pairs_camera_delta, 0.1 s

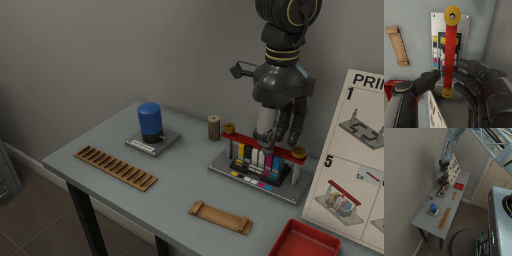R 174 23 705, 6 83 56, 58 -48 65, 29, tips 0 -27 176, 30 25 178, 0 25 178, -30 25 178. Camera 536, -6 -83 -56

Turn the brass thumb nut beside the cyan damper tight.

position x=+19 y=+16 z=-27 rotation rx=+0.3 ry=-0.1 rz=+0.2 grip=-1 thumb thumb_x=+0 thumb_y=+0 thumb_z=-1 index index_x=+0 index_y=+0 index_z=+0 middle middle_x=+0 middle_y=+0 middle_z=+0 ring ring_x=+0 ring_y=+0 ring_z=+0
